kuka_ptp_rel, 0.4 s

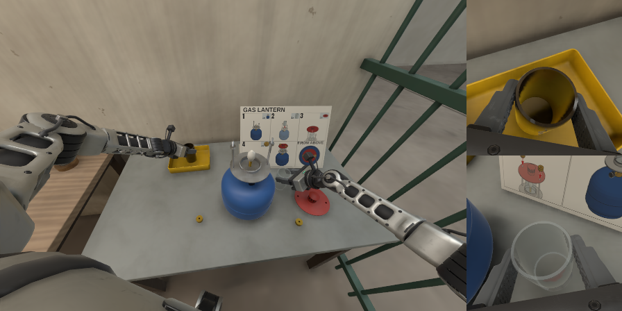R joints 48 27 -72 62 -82 27 -50, 577 -65 73, 43 65 -63, 84 -55 0, 57. L joints 73 49 -124 58 -128 -6 51, 606 404 76, 74 -16 -66, -21 -98 0, 57. Torso joints 452. Base. Head 17 45. Camera 118 23 607, 68 20 -71, 29 -96 0

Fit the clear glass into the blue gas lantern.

R: PTP_REL {A1 7.06, A2 6.38, A3 -4.71, A4 12.78, A5 -9.25, A6 0.93, A7 18.95}
R: GRIP(52.5)
L: PTP_REL {A1 -0.42, A2 0.70, A3 1.21, A4 0.69, A5 -0.06, A6 0.32, A7 -0.96}
L: GRIP(80.4)
